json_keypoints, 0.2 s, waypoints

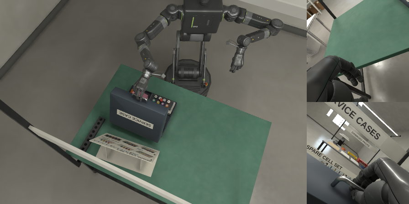R 737 -429 1157, 55 -24 -80, 74 -31 60, 0, tips 15 43 123, 24 50 125, 5 47 124, -10 43 56, -22 42 51. L 382 234 1002, 1 -7 -100, -99 14 -2, 27, tips 15 -26 124, 23 -67 125, 6 -68 125, -10 -41 66, -22 -39 59. Base. Camera 1458 -305 2564, -44 -2 -90, -3 100 -1
{"right": {"points": [670.9, -400.8, 1252.8, 729.3, -426.1, 1150.5, 744.1, -432.3, 1162.5], "thumb": [15.5, 43.4, 123.3], "index": [24.0, 50.4, 125.0], "middle": [4.9, 46.9, 124.1], "ring": [-10.0, 43.0, 55.8], "little": [-21.8, 41.7, 51.1]}, "left": {"points": [380.9, 242.3, 1122.0, 359.2, 237.2, 1001.8, 405.3, 230.7, 1002.8], "thumb": [14.9, -25.8, 124.1], "index": [23.4, -67.0, 125.2], "middle": [6.3, -67.7, 125.0], "ring": [-9.7, -40.6, 65.7], "little": [-21.6, -39.4, 59.2]}, "base": [0.0, 0.0, 0.000]}

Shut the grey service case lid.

{"right": {"points": [679.2, -403.4, 1253.2, 737.7, -428.7, 1151.0, 752.7, -435.0, 1163.2], "thumb": [16.4, 57.4, 117.1], "index": [21.7, 43.2, 122.1], "middle": [5.0, 41.7, 121.3], "ring": [-10.2, 43.3, 55.6], "little": [-21.4, 41.7, 51.1]}, "left": {"points": [380.4, 242.7, 1122.0, 358.9, 237.7, 1001.8, 405.0, 231.1, 1002.9], "thumb": [14.9, -25.9, 124.1], "index": [23.4, -66.9, 125.3], "middle": [6.1, -68.3, 124.7], "ring": [-9.7, -40.6, 65.8], "little": [-21.4, -39.4, 59.2]}, "base": [-8.2, 3.8, 0.000]}
